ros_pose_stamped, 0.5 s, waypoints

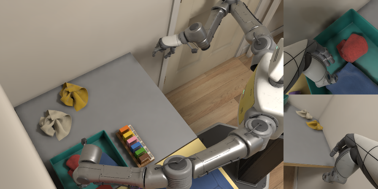R 572 -183 118, 29 10 -95, 90 31 31, 34, tips 13 16 134, 16 85 136, 7 47 81, -11 43 71. L 716 506 62, -27 -30 -91, -60 -69 41, 32, tips 15 -27 134, 25 -74 136, 7 -75 135, -11 -75 131. Base. Camera 452 919 1504, 9 -52 -85, -96 -26 6
right_pose: {position: {x: 0.5716, y: -0.1830, z: 0.1177}, orientation: {x: 0.573, y: 0.805, z: 0.129, w: 0.090}}
right_gripper: {position: 0.0340}
right_thumb: {thumb_x: 0.0129, thumb_y: 0.0163, thumb_z: 0.1343}
right_index: {index_x: 0.0163, index_y: 0.0854, index_z: 0.1356}
right_middle: {middle_x: 0.0067, middle_y: 0.0474, middle_z: 0.0805}
right_ring: {ring_x: -0.0108, ring_y: 0.0431, ring_z: 0.0715}
left_pose: {position: {x: 0.7158, y: 0.5055, z: 0.0622}, orientation: {x: 0.915, y: -0.344, z: -0.075, w: 0.194}}
left_gripper: {position: 0.0315}
left_thumb: {thumb_x: 0.0147, thumb_y: -0.0270, thumb_z: 0.1339}
left_index: {index_x: 0.0248, index_y: -0.0745, index_z: 0.1355}
left_middle: {middle_x: 0.0066, middle_y: -0.0749, middle_z: 0.1353}
left_ring: {ring_x: -0.0113, ring_y: -0.0755, ring_z: 0.1314}
base: {forward: 0.0000, left: 0.0000, turn_left: 0.000}

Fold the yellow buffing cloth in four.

right_pose: {position: {x: 0.5714, y: -0.1835, z: 0.1178}, orientation: {x: 0.573, y: 0.805, z: 0.129, w: 0.090}}
right_gripper: {position: 0.0341}
right_thumb: {thumb_x: 0.0127, thumb_y: 0.0161, thumb_z: 0.1342}
right_index: {index_x: 0.0162, index_y: 0.0849, index_z: 0.1356}
right_ring: {ring_x: -0.0109, ring_y: 0.0434, ring_z: 0.0711}
left_pose: {position: {x: 0.7017, y: 0.4895, z: 0.1475}, orientation: {x: 0.936, y: -0.351, z: -0.003, w: 0.004}}
left_gripper: {position: 0.0319}
left_thumb: {thumb_x: 0.0149, thumb_y: -0.0270, thumb_z: 0.1339}
left_index: {index_x: 0.0248, index_y: -0.0741, index_z: 0.1355}
left_middle: {middle_x: 0.0066, middle_y: -0.0747, middle_z: 0.1353}
left_ring: {ring_x: -0.0112, ring_y: -0.0753, ring_z: 0.1314}
